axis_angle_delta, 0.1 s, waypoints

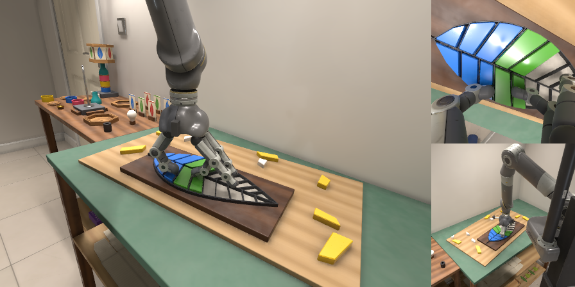R 452 205 47, 2 -2 -100, 88 -48 3, 31, tips 0 -28 158, 30 116 165, 0 26 161, -30 123 159. Base. Camera 356 -275 339, 31 87 -39, 95 -31 6

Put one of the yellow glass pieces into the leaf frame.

position: 0.0 0.0 0.1; gripper: 3.1; thumb: 0.0 0.0 0.0; index: 0.0 0.6 -0.5; middle: 0.0 0.1 0.0; ring: 0.0 0.2 -0.2
base: 0.0 0.0 0.0
